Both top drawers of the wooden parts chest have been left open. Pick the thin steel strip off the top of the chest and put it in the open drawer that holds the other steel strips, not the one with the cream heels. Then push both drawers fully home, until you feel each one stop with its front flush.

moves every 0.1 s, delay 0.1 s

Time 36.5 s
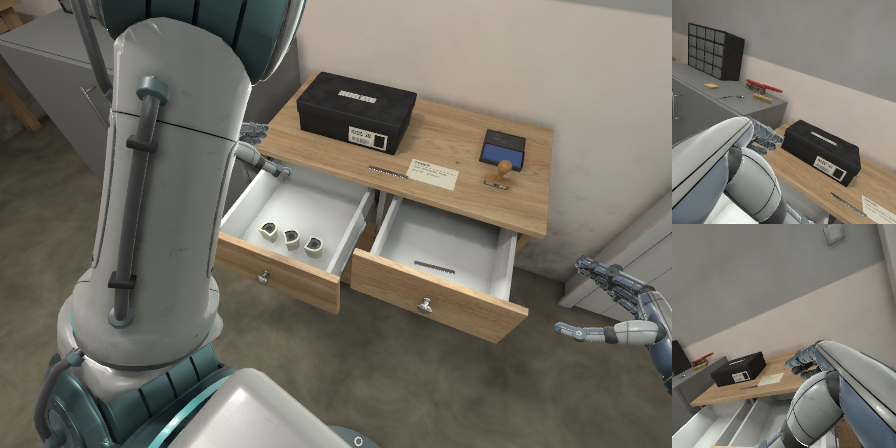C553 R590616305426541554550479584093t515490622i521603619m504605623r487605619l472601598e614559186 L473603374572556541544510410093t515510622i521397619m504395623r487394619l472398598e485512301

hold
Lm500501500
Li498500500m500515501r500508502l500502501
Li496500500m500539494r500536501l501519507
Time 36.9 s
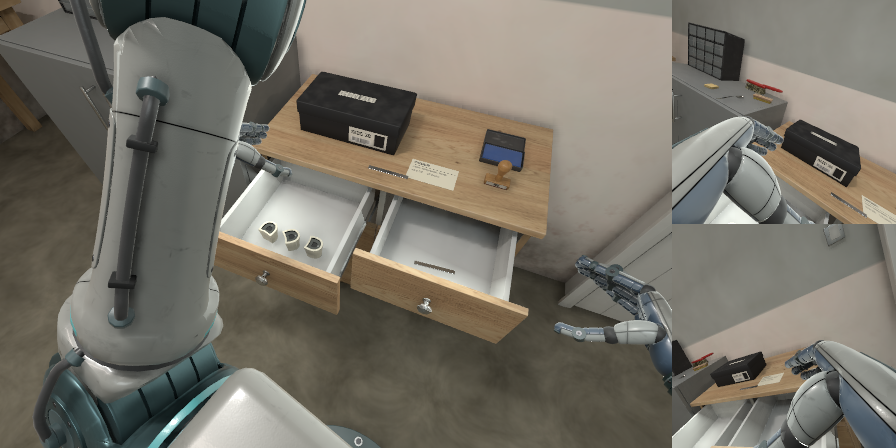C553 R590616305426541554550479584093t515490622i521603619m504605623r487605619l472601598e614559186 L473603374572556541544510410093t515510622i521397619m504396623r487395619l472399598e485512301

Li495500500m501558477r501558485l504543503
Lm502551466r503561464l508560482
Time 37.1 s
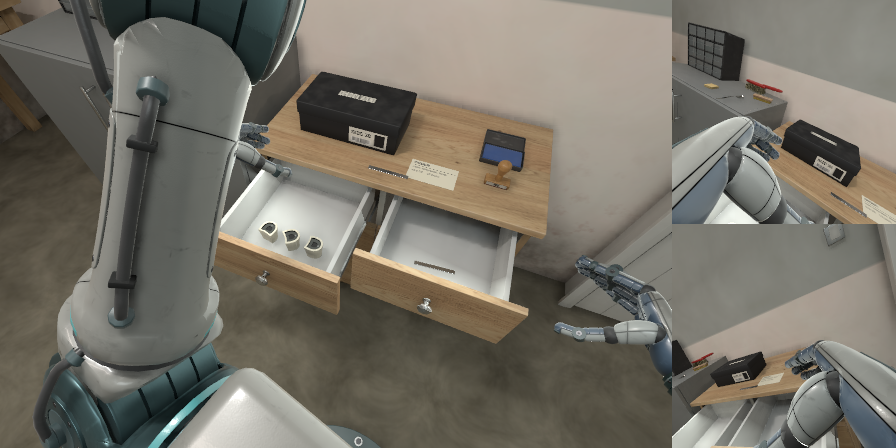C553 R590616305426541554550479584093t515490622i521603619m504605623r487605619l472601598e614559186 L473603374572556541544510410085t515510622i518397619m504422621r487417622l472410603e485512301

Lm502530471r504538462l509548468
Li499500500r503516472l506525473
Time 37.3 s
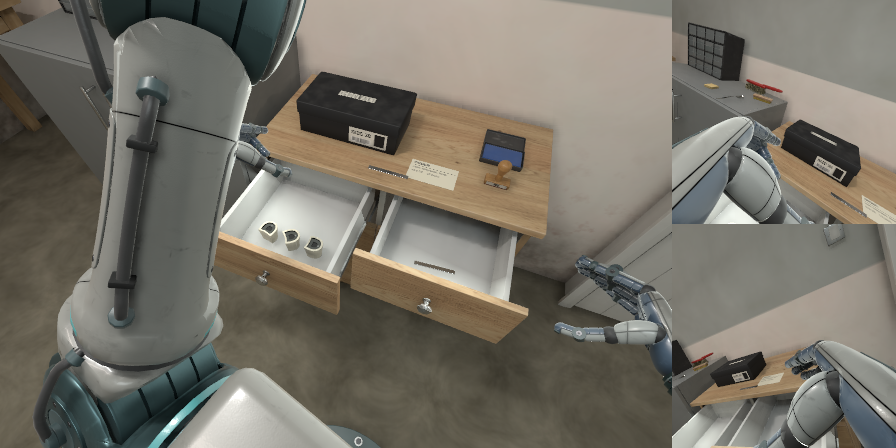C553 R590616305426541554550479584093t515490622i521603619m504605623r487605619l472601598e614559186 L473603374572556541544510410066t515510622i516397619m506461594r490464592l479460588e485512301

Lm501503493r501504488
Lr500501495l502502494
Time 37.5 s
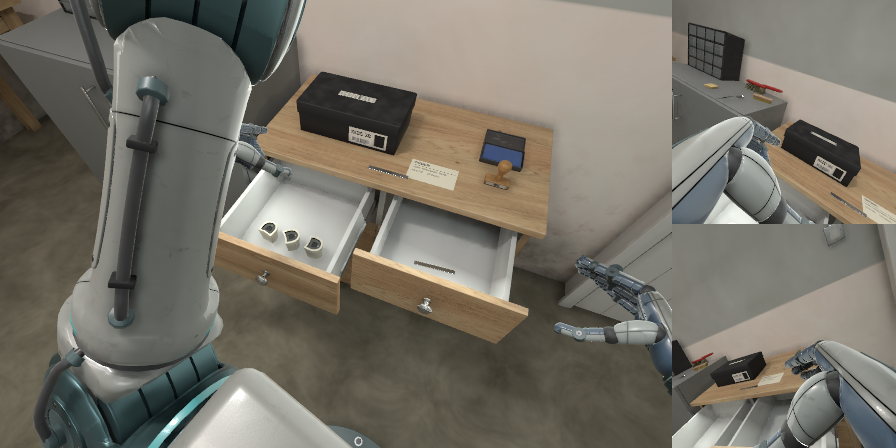C553 R590616305426541554550479584093t515490622i521603619m504605623r487605619l472601598e614559186 L473603374572556541544510410064t515510622i516397619m506463589r491468582l480466576e485512301

Lr500501498
L501501502501500501500r500500498
L502503504502501503500l501500498e499501503
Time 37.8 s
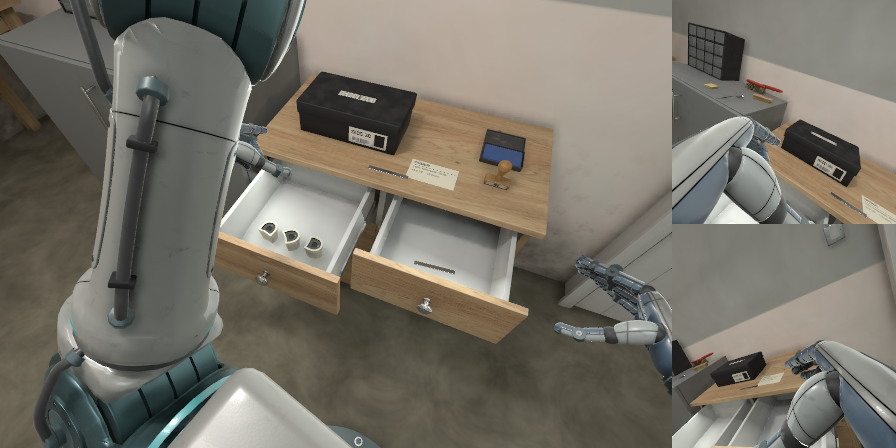C553 R590616305426541554550479584093t515490622i521603619m504605623r487605619l472601598e614559186 L473603374572556541544510410064t515510622i516397619m507464587r491468579l481467573e485512301

L504505507502502505500r500500499e498502504
L505506509503502507500l501500499e498503506
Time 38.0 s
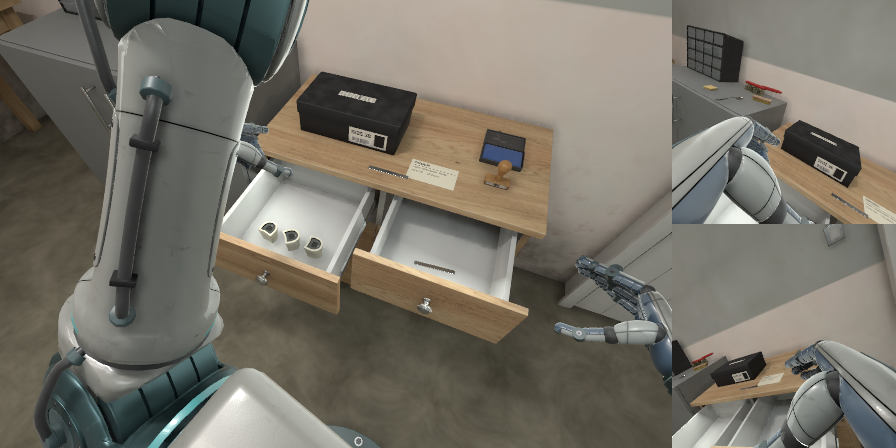C553 R590616305426541554550479584093t515490622i521603619m504605623r487605619l472601598e614559186 L473604375571557541542512410064t515510622i516397619m507464587r491468578l481467571e485513302

L507509511505503508500e498503509
L509511513505503510500e497506510
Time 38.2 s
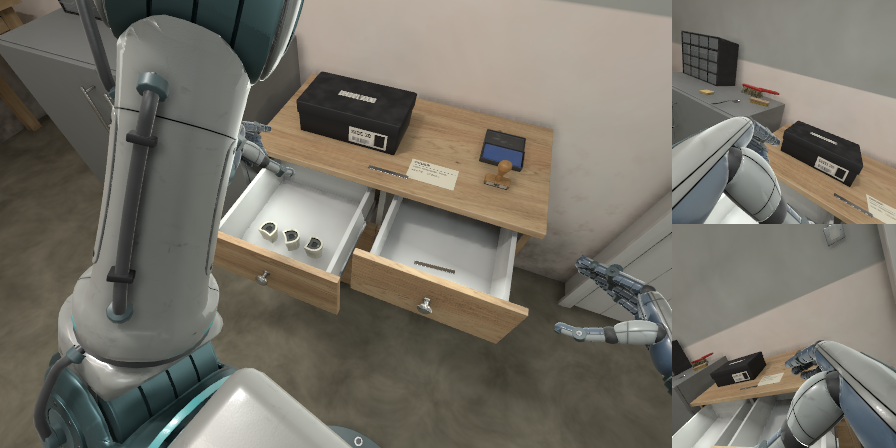C553 R590616305426541554550479584093t515490622i521603619m504605623r487605619l472601598e614559186 L474606377568560542540517410064t515510622i516397619m507464587r491468578l481467571e485514304

L511513516506503512500e497506510
L512514517507503513500e496507512
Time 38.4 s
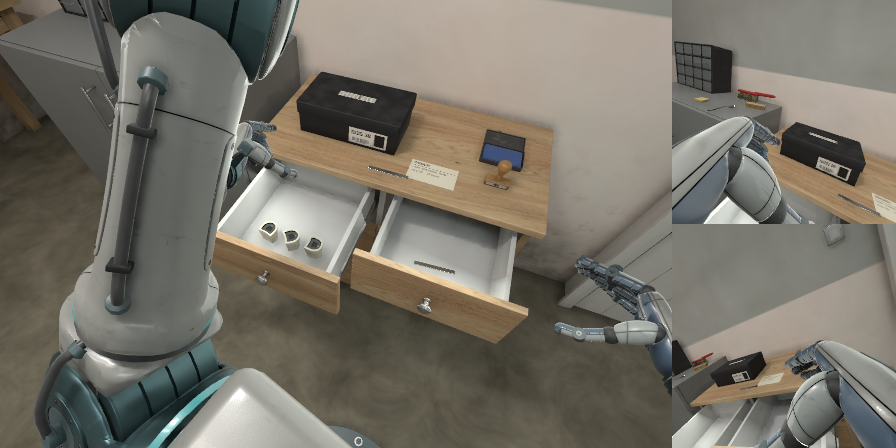C553 R590616305426541554550479584093t515490622i521603619m504605623r487605619l472601598e614559186 L476608379566562542537522410064t515510622i516397619m507464587r491468578l481467571e484515305

L513516518507503514500e496509514
L515517520507502515500e496510515
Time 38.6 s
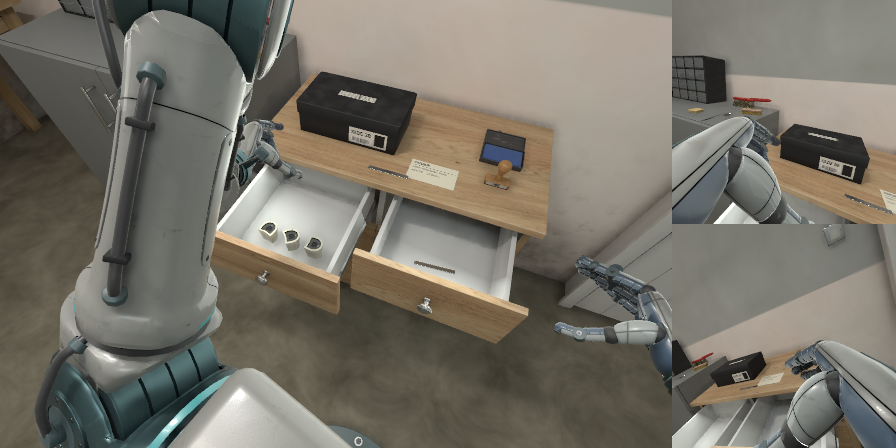C553 R590616305426541554550479584093t515490622i521603619m504605623r487605619l472601598e614558186 L479612384559567545531532411064t515510622i516397619m507464587r491468578l481467571e483517309

L517519521507501516500e495511515
L518520520506501516500e494512516
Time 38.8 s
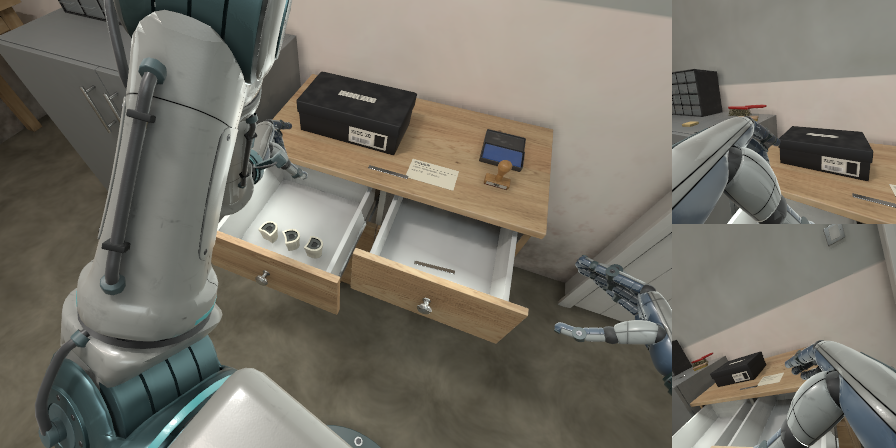C553 R590616305426541554550479584093t515490622i521603619m504605623r487605619l472601598e614559186 L482616389552571547526540412064t515510622i516397619m507464587r491468578l481467571e482520312

L519522519505501517500e493513517
L520523519505500517500e493514517
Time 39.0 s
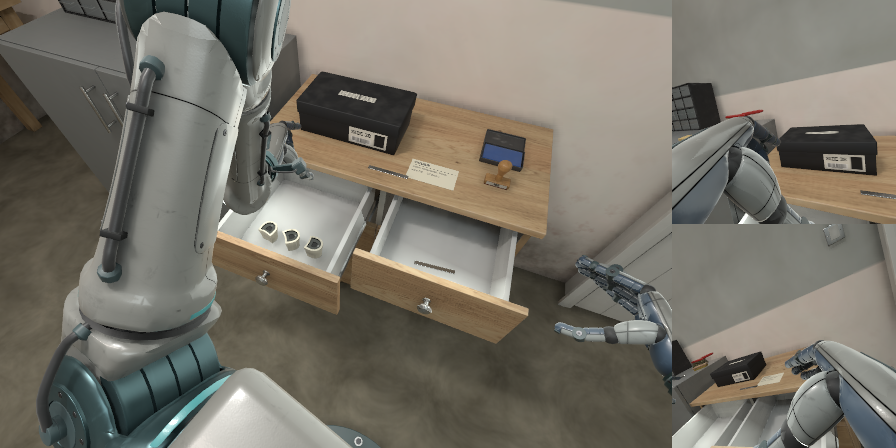C553 R590616305426541554550479584093t515490622i521603619m504605623r487605619l472601598e614559186 L485619392545574550521545413064t515510622i516397619m507464587r491468578l481467571e481521314

L520524518504499518500e492516517
L521524516501498518500e491516516
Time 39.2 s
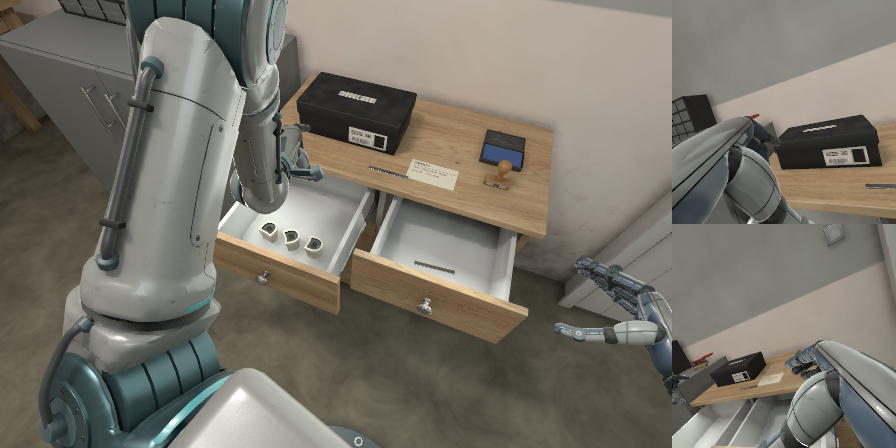C553 R590616305426541554550479584093t515490622i521603619m504605623r487605619l472601598e614559186 L489624396536577552515551415064t515510622i516397619m507464587r491468578l481467571e480524318

L520523514499498517500e491515515
L520523513497498517500e490517515
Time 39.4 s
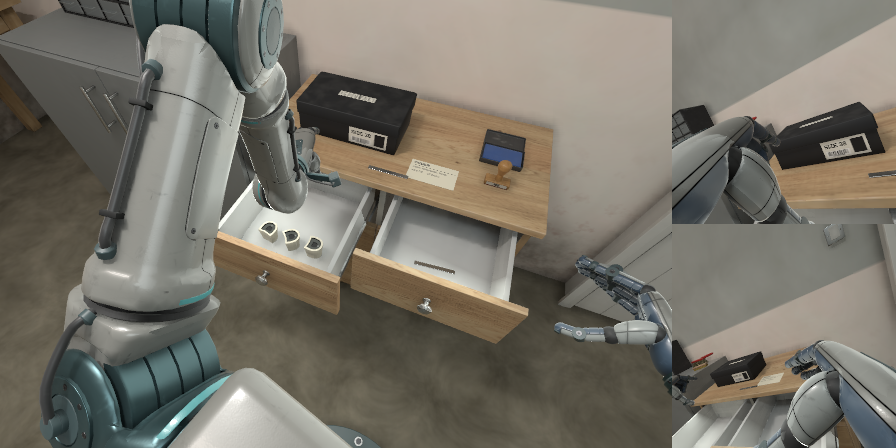C553 R590616305426541554550479584093t515490622i521603619m504605623r487605619l472601598e614559186 L493630400525581554509553416064t515510622i516397619m507464587r491468578l481467571e478527322

L519522511495498516500e489517514
L519521508493498515500e488517513
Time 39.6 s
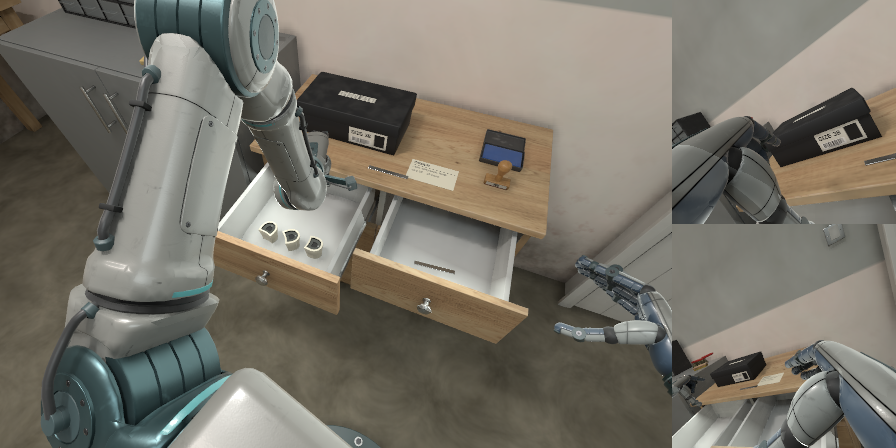C553 R590616305426541554550479584093t515490622i521603619m504605623r487605619l472601598e614559186 L498636404511585552503552414064t515510622i516397619m507464587r491468578l481467571e475533327

L519519506491499514500e488518513
L518518505489500512500e487518512
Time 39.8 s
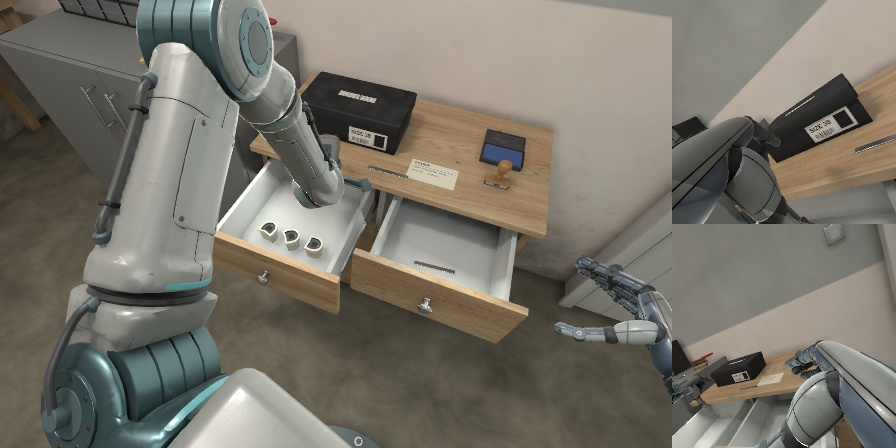C553 R590616305426541554550479584093t515490622i521603619m504605623r487605619l472601598e614558186 L502641405501588547499547412064t515510622i516397619m507464587r491468578l481467571e472537329

L517516504487501511500e487518511
L517513503486502509500e486517509
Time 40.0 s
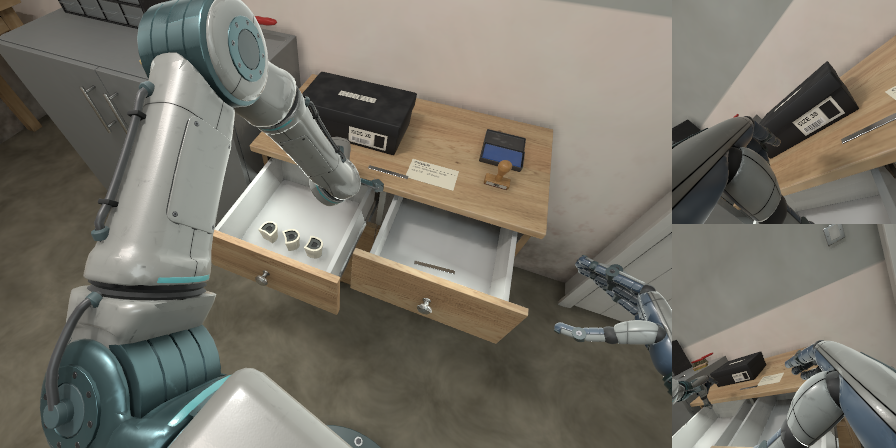C553 R590616305426541554550479584093t515490622i521603619m504605623r487605619l472601598e614559186 L505645406493592539495539408064t515510622i516397619m507464587r491468578l481467571e470541332

L517509503486504506500e486516508
L516506504487505504500e486517508
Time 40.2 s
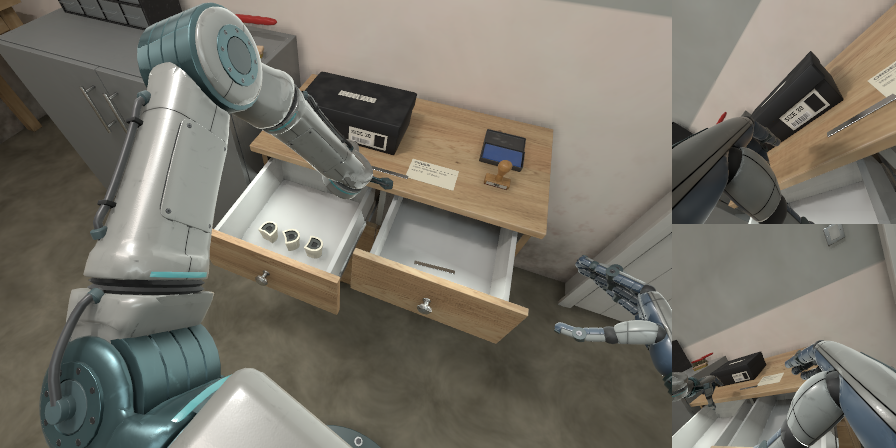C553 R590616305426541554550479584093t515490622i521603619m504605623r487605619l472601598e614558186 L509648406488595529492528404064t515510622i516397619m507464587r491468578l481467571e467545334

L514503505487506503500e486516507
L512501505488507501500e486515506
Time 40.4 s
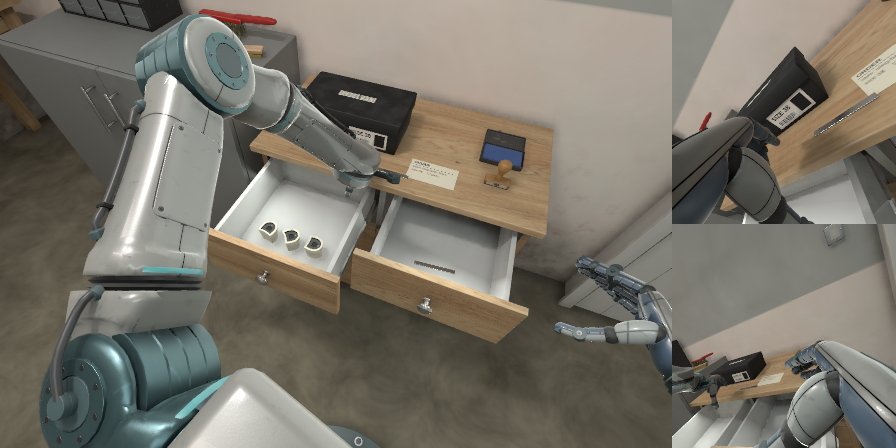C553 R590616305426541554550479584093t515490622i521603619m504605623r487605619l472601598e614558186 L513649407486597520488518403064t515510622i516397619m507464587r491468578l481467571e464548335

L511498506489508499500e486513504
L509495508491508498500e488513504
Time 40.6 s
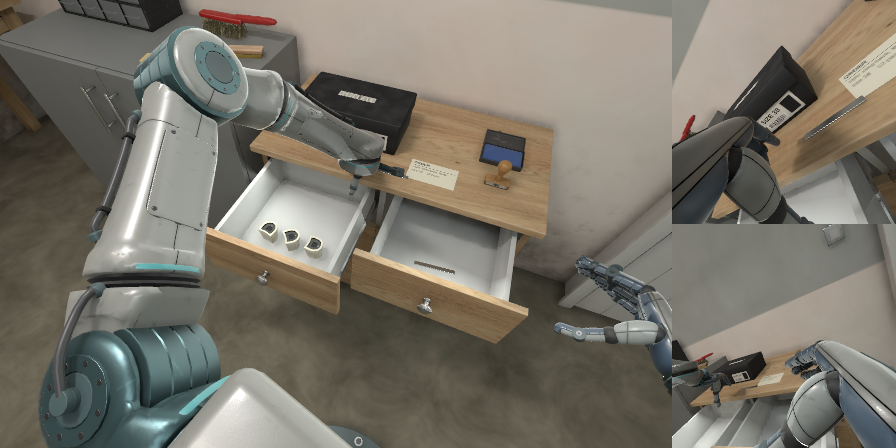C553 R590616305426541554550479584093t515490622i521603619m504605623r487605619l472601598e614559186 L515649407486598512482510402064t515510622i516397619m507464587r491468578l481467571e461551336

L507493509493508497500e487512503
L506492510494507496500e488511502
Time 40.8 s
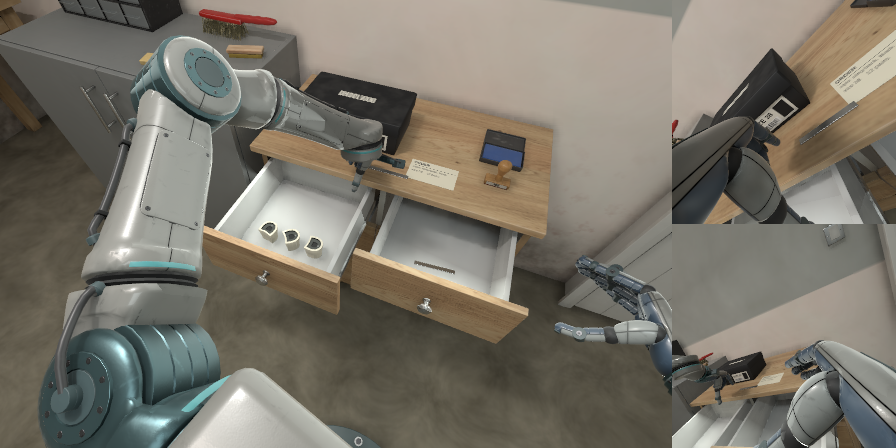C553 R590616305426541554550479584093t515490622i521603619m504605623r487605619l472601598e614558186 L517648409488599507477504403064t515510622i516397619m507464587r491468578l481467571e459554337

L504492510495507496500e488510501
L502491510497506496500e490508501
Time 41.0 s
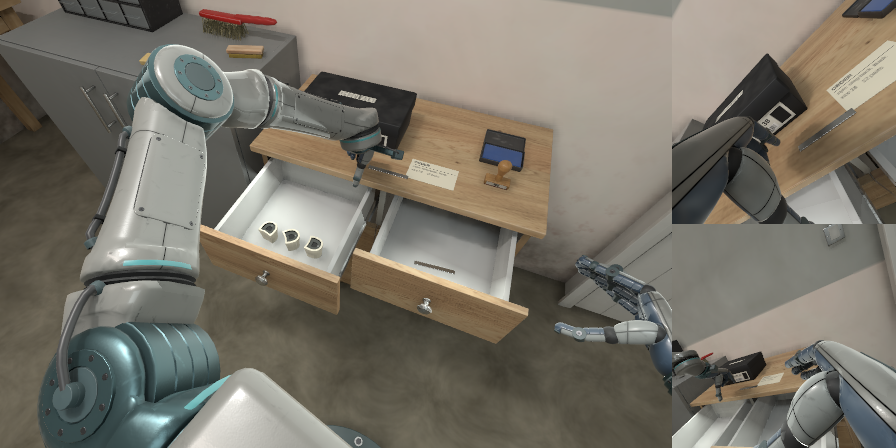C553 R590616305426541554550479584093t515490622i521603619m504605623r487605619l472601598e614558186 L519646411492600503472500404064t515510622i516397619m507464587r491468578l481467571e456556337

L500491510498505496500e492507501
L500492509499505496500e492506500
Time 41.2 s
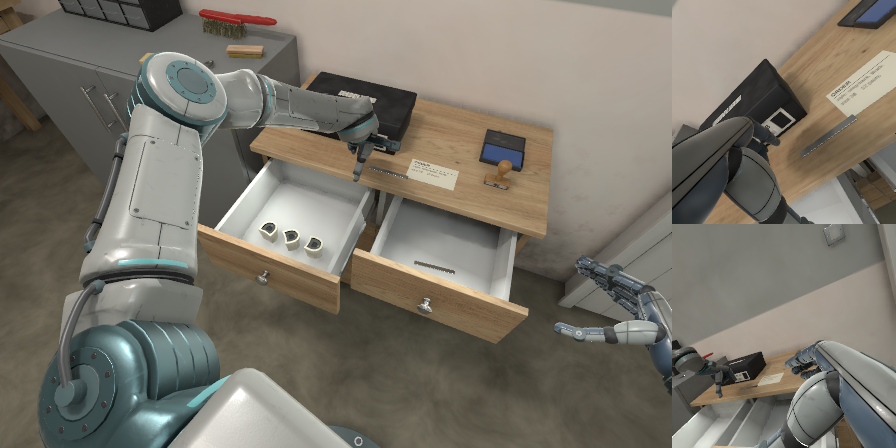C553 R590616305426541554550479584093t515490622i521603619m504605623r487605619l472601598e614559186 L519644413495600501467499405064t515510622i516397619m507464587r491468578l481467571e455558337

L499493509499504496500e493505500
L499494507500503497500e494504500
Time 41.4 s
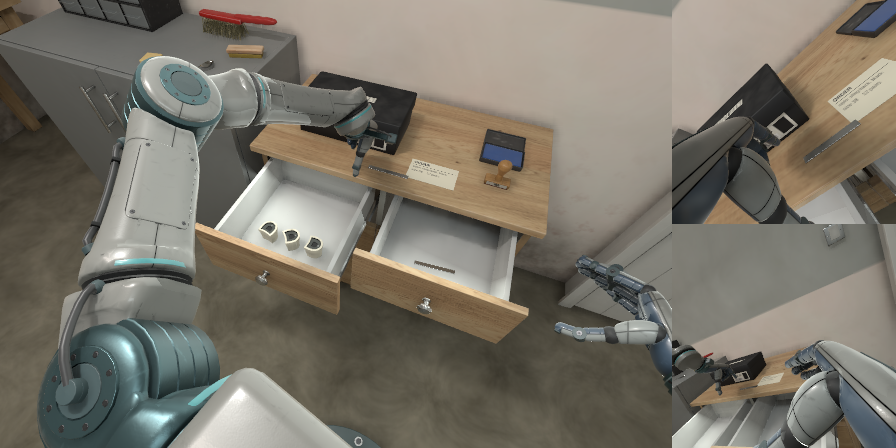C553 R590616305426541554550479584093t515490622i521603619m504605623r487605619l472601598e614558186 L519642415497600500464499407064t515510622i516397619m507464587r491468578l481467571e453558337

L498496505
L499497503500501499500
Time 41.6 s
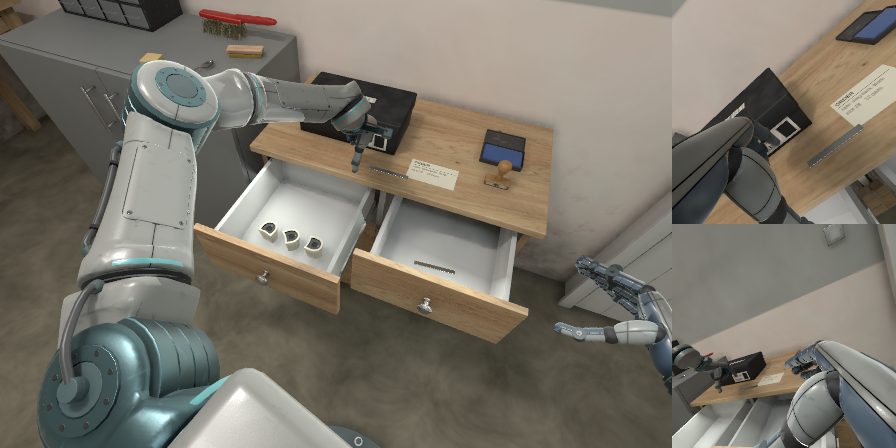C553 R590616305426541554550479584093t515490622i521603619m504605623r487605619l472601598e614559186 L519642416499600500463500407064t515510622i516397619m507464587r491468578l481467571e453559337

hold
hold
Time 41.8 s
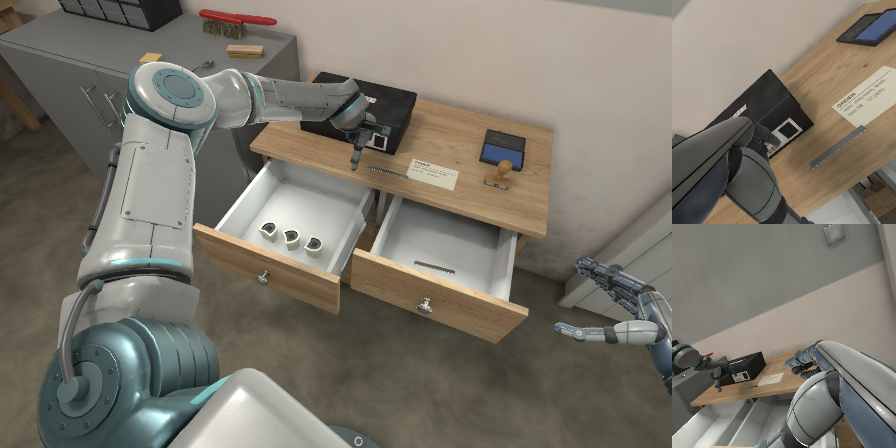C553 R590616305426541554550479584093t515490622i521603619m504605623r487605619l472601598e614559186 L519641417500600500462500408064t515510622i516397619m507464587r491468578l481467571e452560337

L502501500t500497500i500502501
L503502500t500488500i500511503
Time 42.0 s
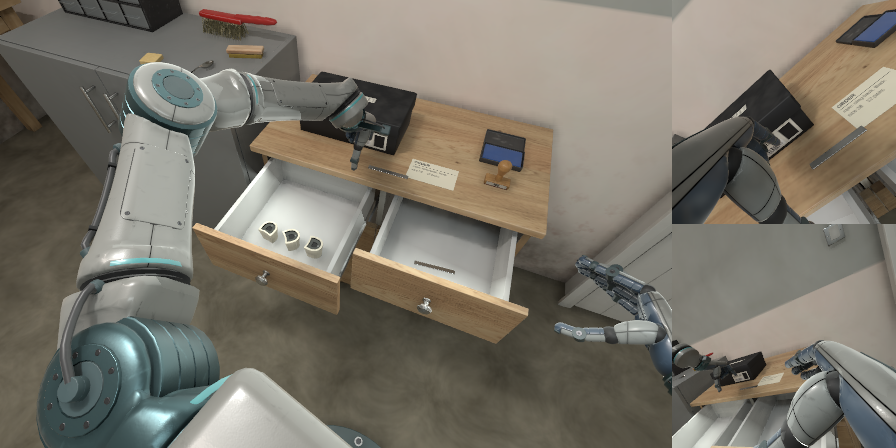C553 R590616305426541554550479584093t515490622i521603619m504605623r487605619l472601598e614559186 L519641417500600500462500408064t515510622i516397619m507464587r491468578l481467571e452560338

L505503500t500488500
L507504500t500490499i499510502
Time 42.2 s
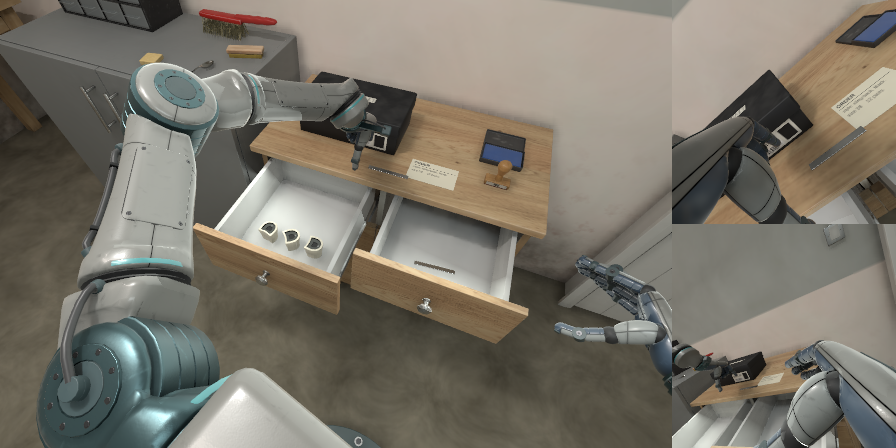C553 R590616305426541554550479584093t515490622i521603619m504605623r487605619l472601598e614559186 L519641417500600500462500408059t515506622i516400620m507464587r491468578l481467571e453560338

L510506499t500491494i499509495
L512508499t500489487i501514484
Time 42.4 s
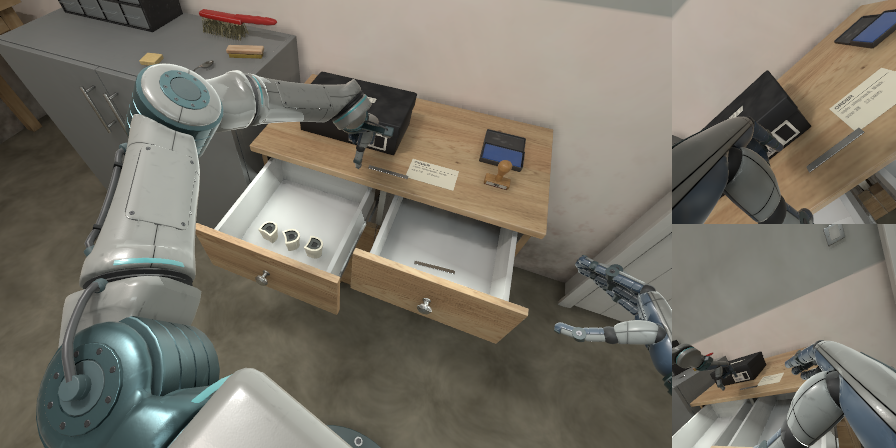C553 R590616305426541554550479584093t515490622i521603619m504605623r487605619l472601598e614559186 L521642417500600500462500408047t515498622i515407621m507464587r491468578l481467571e454560338

L515510499t500491487
L516511499t501489489i502509488
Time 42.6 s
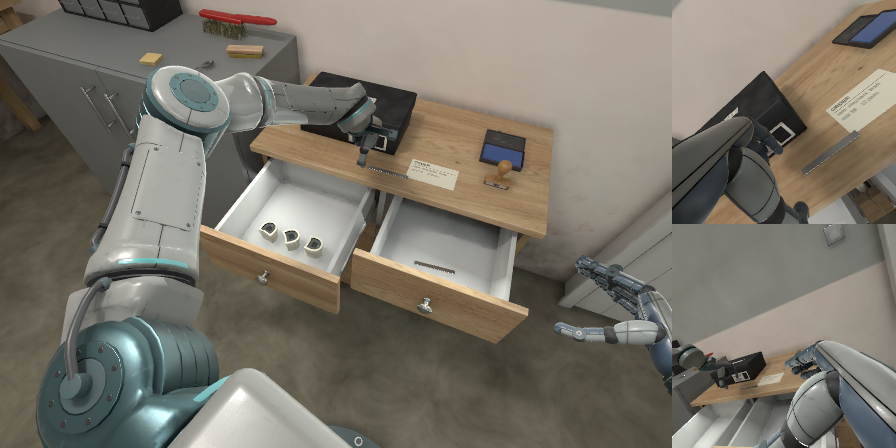C553 R590616305426541554550479584093t515490622i521603619m504605623r487605619l472601598e614559186 L523644417500600500462500408036t515491616i515416617m507464587r491468578l481467571e457561338

L517512499500501500500t502488493i501510496
L517512499t502488496i501510499
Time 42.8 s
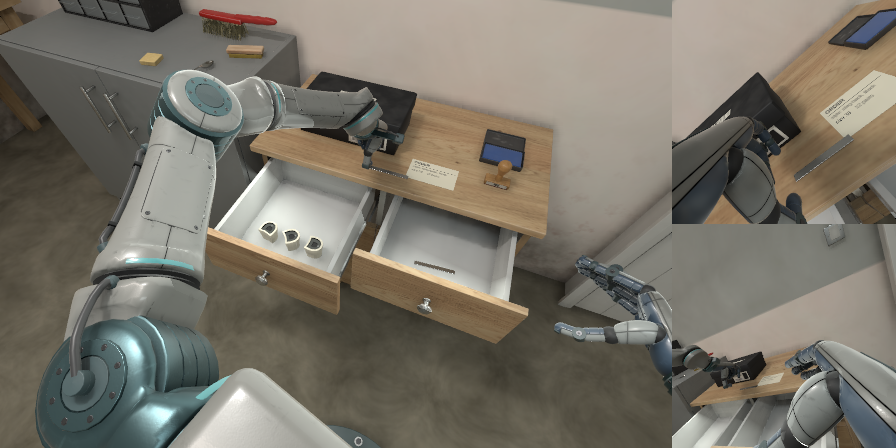C553 R590616305426541554550479584093t515490622i521603619m504605623r487605619l472601598e614559186 L527646416500600500462500408027t516485608i516422606m507464587r491468578l481467571e460563339

L515512500t500497499i500504499r500500499
L513512500t501491497i502510496m500501497r500501496l501501497
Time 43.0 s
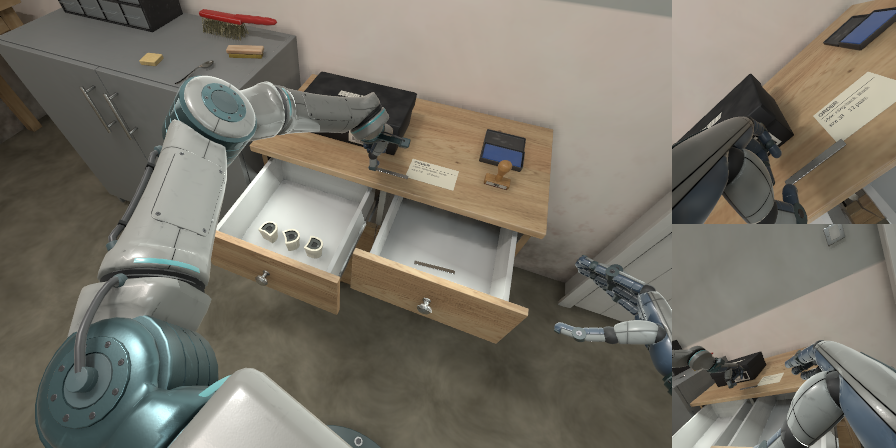C553 R590616305426541554550479584093t515490622i521603619m504605623r487605619l472601598e614559186 L531649416500600500461500408013t517476605i517430605m507464587r491468578l481467571e465566339

L510512500t500498499i500501500m499500500r500500499l501500500
L507511500m500500501r500500501
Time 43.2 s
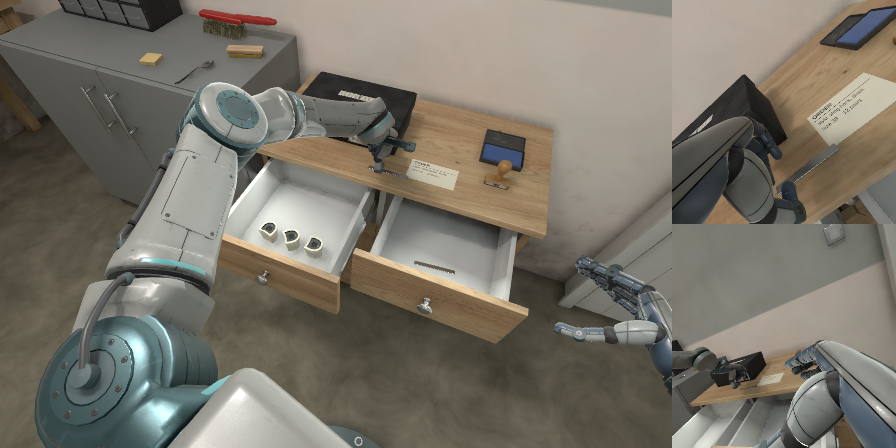C553 R590616305426541554550479584093t515490622i521603619m504605623r487605619l472601598e614559186 L533651416500600500461499408012t517475604i518431604m507464586r491469577l482468570e467567339

L505511501t500498499i500503500m500500501r500500501l501500501
L505512501t500501501i500499501m500500501r500500501l500500501
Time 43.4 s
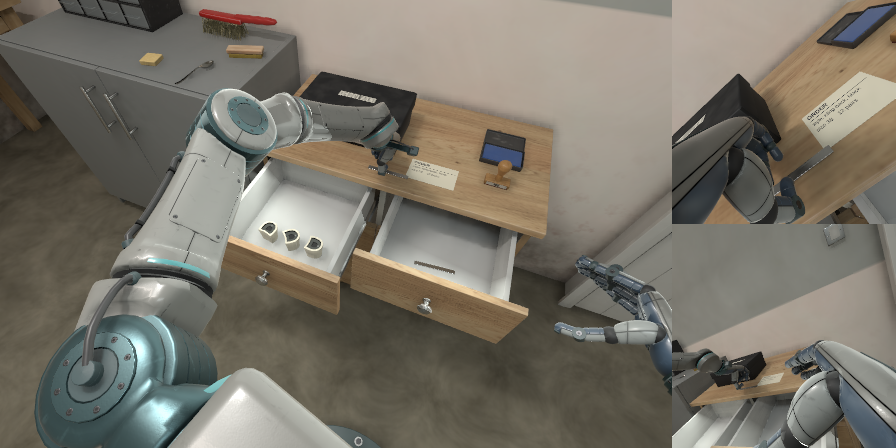C553 R590616305426541554550479584093t515490622i521603619m504605623r487605619l472601598e614559186 L535654416500600500461500408009t517473603i518432605m506464586r491469578l482468570e470570339

L503511501
L501509501t500502501
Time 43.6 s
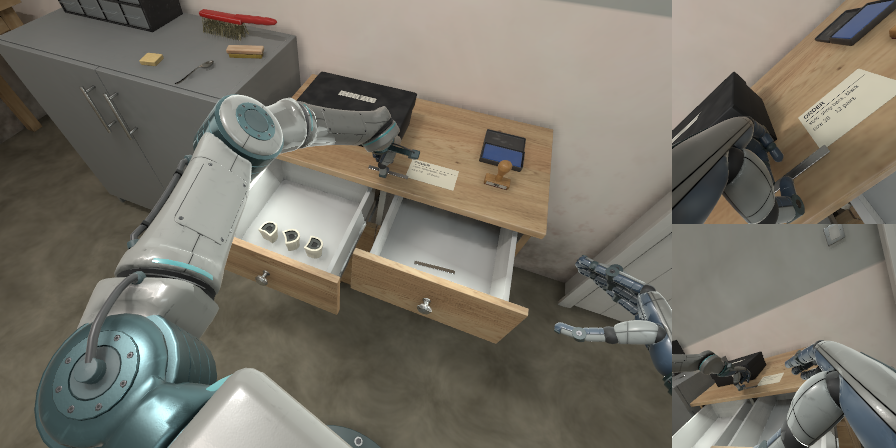C553 R590616305426541554550479584093t515490622i521603619m504605623r487605619l472601598e614559186 L536657416500600500461500408007t517472603i518434605m506464586r492469578l482468570e471572339

L501506501
L501504501
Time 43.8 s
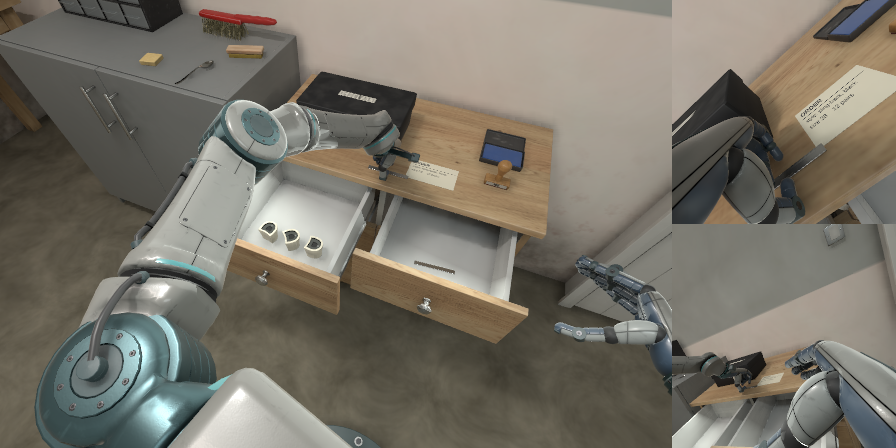C553 R590616305426541554550479584093t515490622i521603619m504605623r487605619l472601598e614558186 L536659417500600500461500408009t517473604i518432605m506464587r492469578l481468571e472573338

L500502500
hold
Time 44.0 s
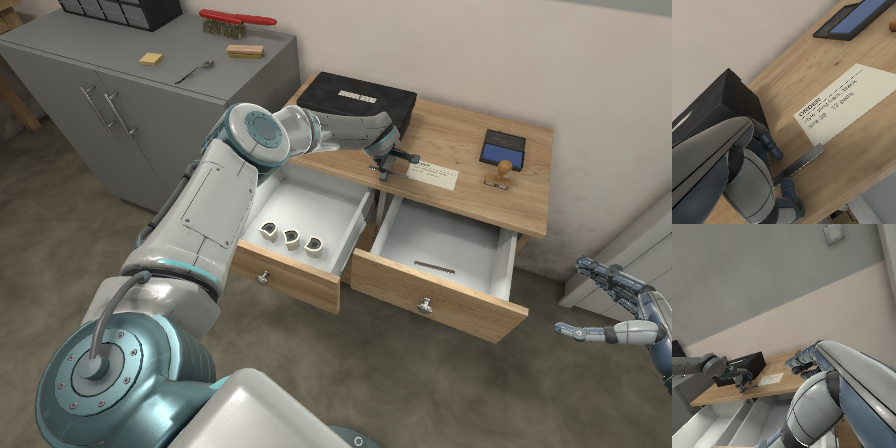C553 R590616305426541554550479584093t515490622i521603619m504605623r487605619l472601598e614559186 L537659417500600500461500408009t517473604i518432605m506464587r492469578l481468571e472573338

hold
hold
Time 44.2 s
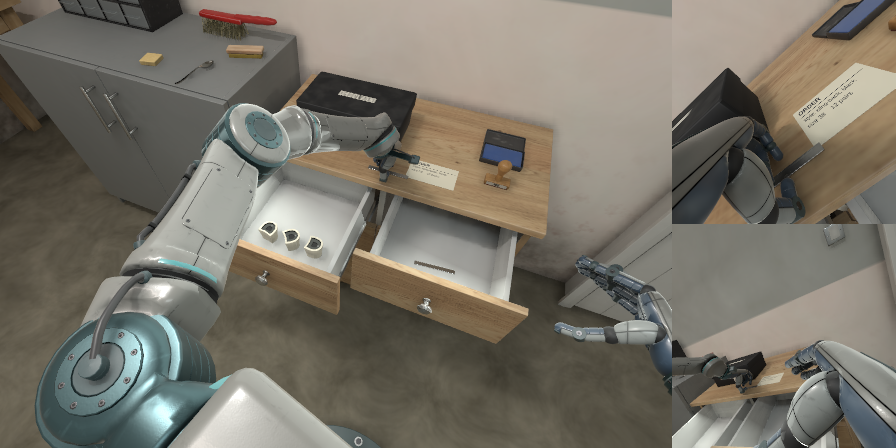C553 R590616305426541554550479584093t515490622i521603619m504605623r487605619l472601598e614559186 L537659417500600500461500408009t517473604i518432605m506464587r492469578l481468571e472573338

hold
L500502500
L500504500
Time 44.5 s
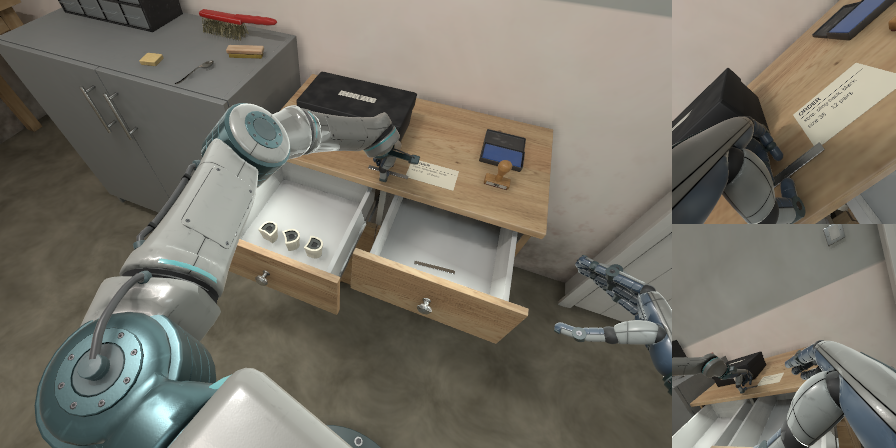C553 R590616305426541554550479584093t515490622i521603619m504605623r487605619l472601598e614559186 L536660417500600500461500408009t517473604i518432605m506464587r492469578l481468571e472573338

L500505500
L500500500
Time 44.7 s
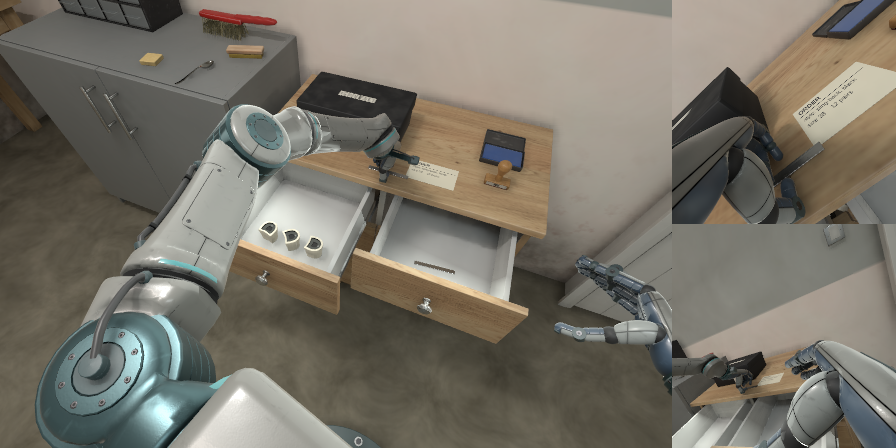C553 R590616305426541554550479584093t515490622i521603619m504605623r487605619l472601598e614559186 L537660417500600500461500408009t517473604i518432605m506464587r492469578l481468571e472574338

hold
Li499499500
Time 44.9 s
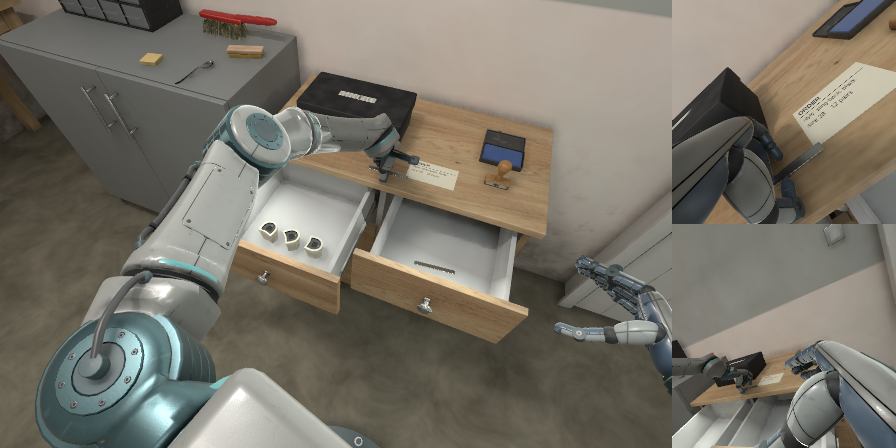C553 R590616305426541554550479584093t515490622i521603619m504605623r487605619l472601598e614559186 L537660417500600500461500408009t517473604i518432605m506464587r492469578l481468571e472574338

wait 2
L500500500
hold
L500501500
L500503500
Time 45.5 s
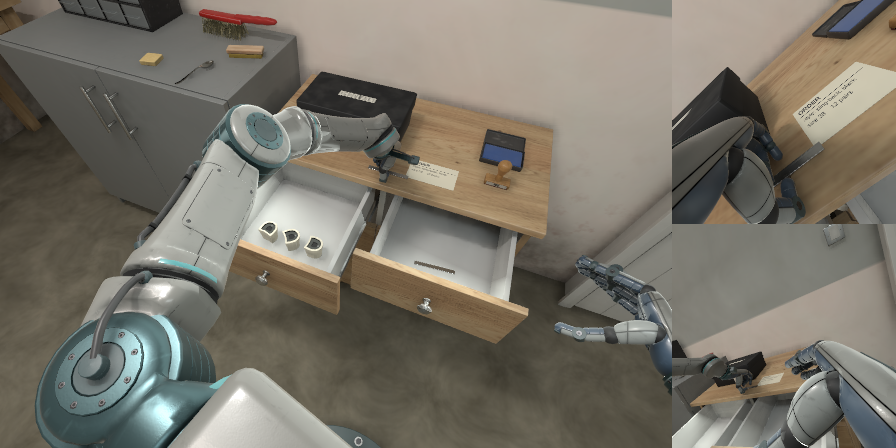C553 R590616305426541554550479584093t515490622i521603619m504605623r487605619l472601598e614559186 L537660417500600500461500408010t517473604i517432605m506464587r492469578l481468571e472574338

L500504500
Lt500495500i500504500
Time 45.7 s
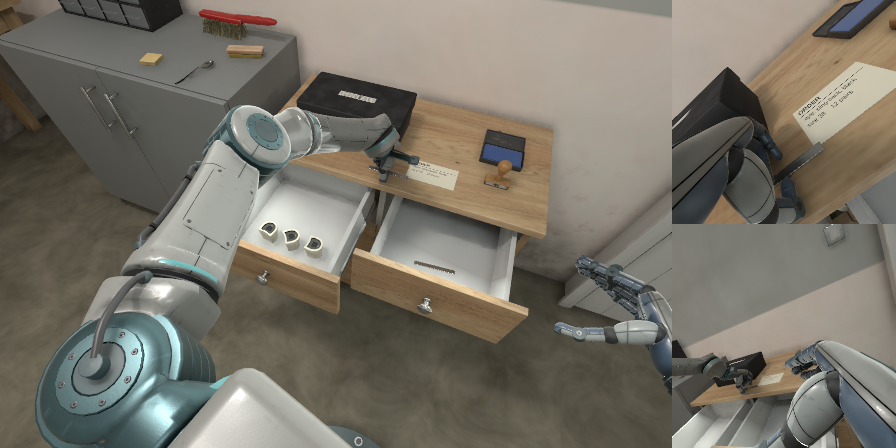C553 R590616305426541554550479584093t515490622i521603619m504605623r487605619l472601598e614559186 L537660417500600500461500408010t517473604i518432604m506464587r492469578l481468571e472574338

hold
hold
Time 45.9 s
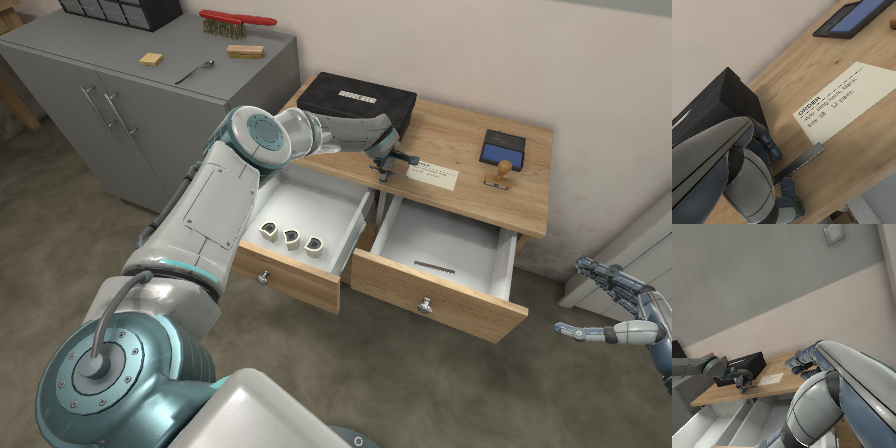C553 R590616305426541554550479584093t515490622i521603619m504605623r487605619l472601598e614559186 L537660417500600500461500408005t517470604i518434604m506464587r492469578l481468571e473574338

Lt500498500i500504500
Li500504500
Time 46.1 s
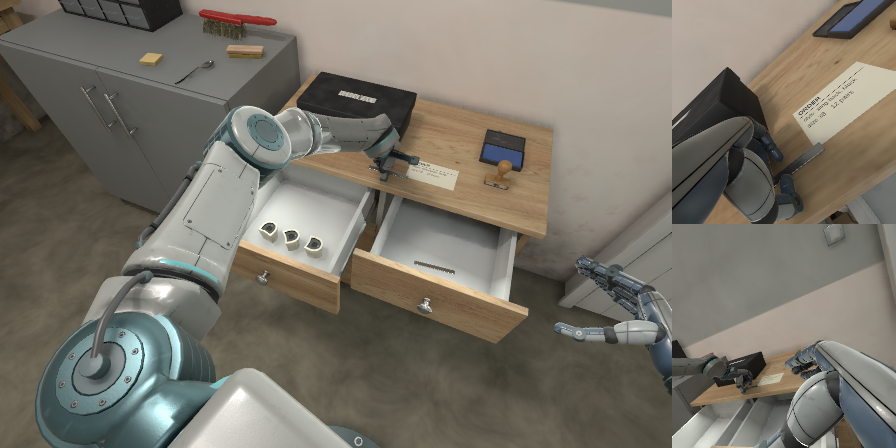C553 R590616305426541554550479584093t515490622i521603619m504605623r487605619l472601598e614559186 L537660417500600500461500408003t517468604i518435604m506464587r492469578l481468571e473574338

Lt500498500
Lt500497500i500504500
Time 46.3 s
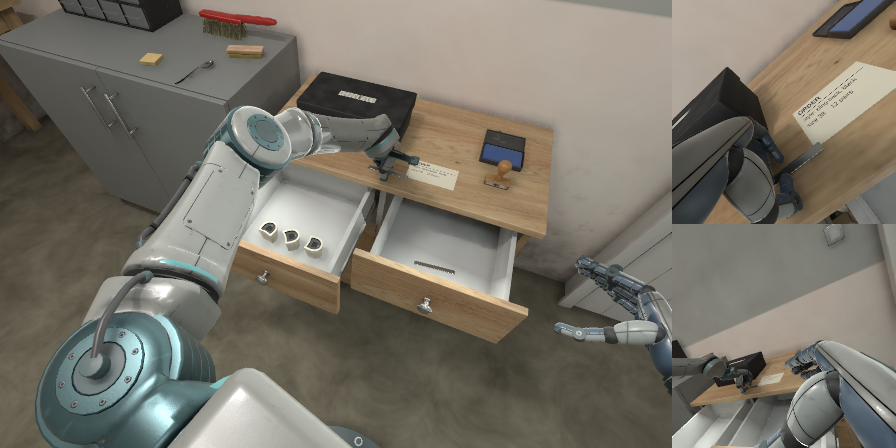C553 R590616305426541554550479584093t515490622i521603619m504605623r487605619l472601598e614559186 L537660417500600500461500408001t517467604i518438604m506464587r492469578l481468571e473574338

L500504499t500497500i500504500
Lt500497500i500504500
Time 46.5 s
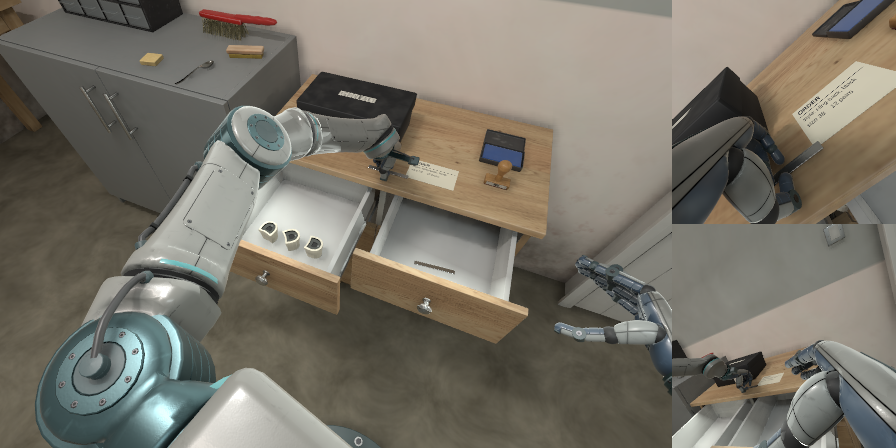C553 R590616305426541554550479584093t515490622i521603619m504605623r487605619l472601598e614559186 L537660417500600500461500408000t517466604i519441603m506464587r492469578l481468571e473574338

Lt500497500i500504500
Lt500497500i500504499
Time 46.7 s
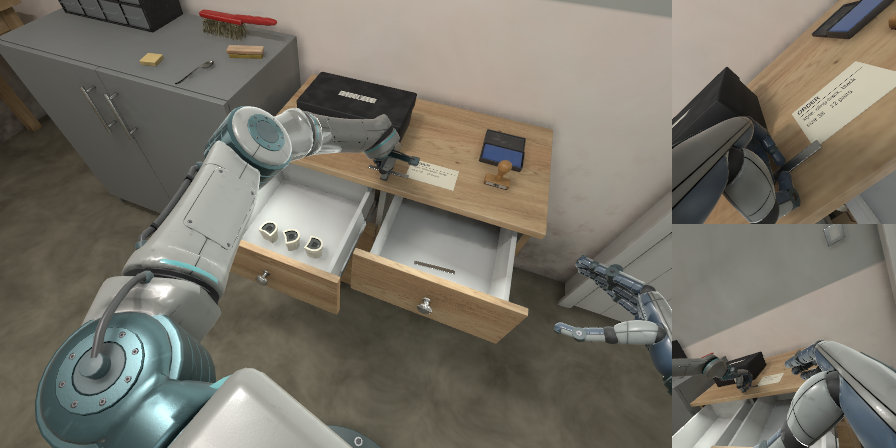C553 R590616305426541554550479584093t515490622i521603619m504605623r487605619l472601598e614559186 L537660417500600500461500408000t517464604i519442603m506464587r492469578l481468571e473574339

L499504500t500500499i500501499r500500499
Lt501498498i501503498m500501497r500501496l501500497
Lm500502496l502501496
Lt501496499m500502496r500501496
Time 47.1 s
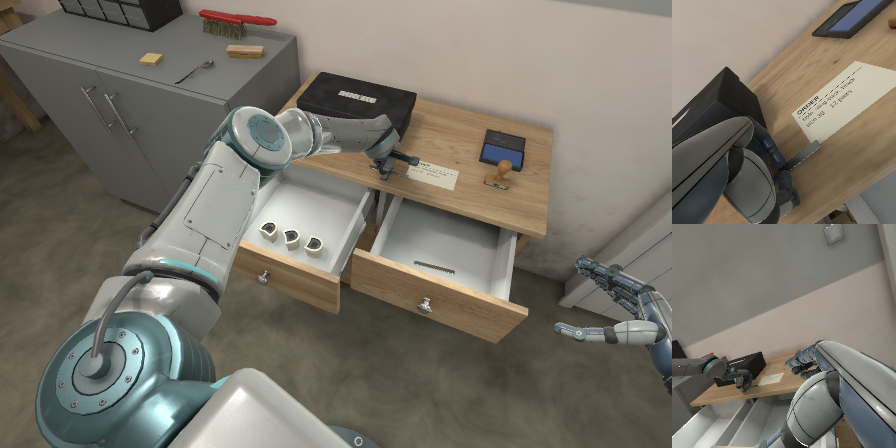C553 R590616305426541554550479584093t515490622i521603619m504605623r487605619l472601598e614559186 L537661417500600500461500408000t518464604i520443603m506465585r492469576l482468568e473574339

L500504500i500504499m500502496r500501496l502500496
Lm500502496r500501496l502500496
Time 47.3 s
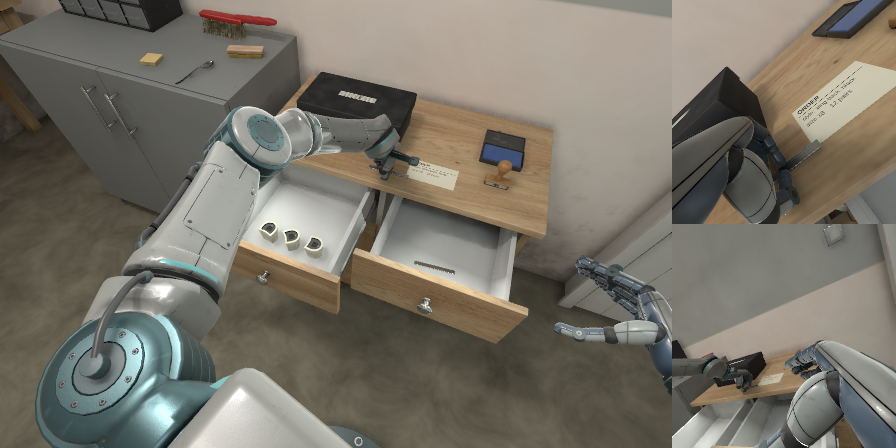C553 R590616305426541554550479584093t515490622i521603619m504605623r487605619l472601598e614559186 L537661417500600500461500408000t518464604i520443603m506466583r492470575l483469567e473574339

Lt500497498m500501496r500501496
Lm500501496r500501496l501501496
